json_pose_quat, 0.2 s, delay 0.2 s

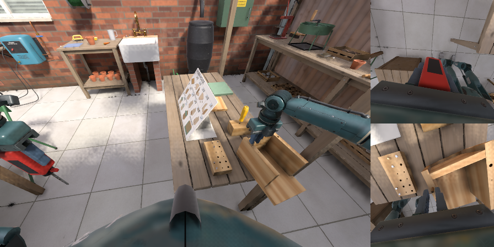R 482 -305 172, 1 1 -100, 16 -99 -1, 16. L 296 397 321, 0 -1 -100, 1 -100 1, 42. Base. Head 0 44. Camera 111 0 633, 72 0 -70, 0 -100 0
{"right": {"position": [0.482, -0.305, 0.172], "rotation": [0.003, -0.997, -0.078, -0.004], "gripper": 0.016}, "left": {"position": [0.296, 0.397, 0.321], "rotation": [0.007, 1.000, 0.003, -0.002], "gripper": 0.042}, "base": [0.000, 0.000, 0.000], "head": [0.000, 0.768]}

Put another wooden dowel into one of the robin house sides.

{"right": {"position": [0.482, -0.305, 0.176]}, "left": {"position": [0.296, 0.397, 0.322], "gripper": 0.032}}
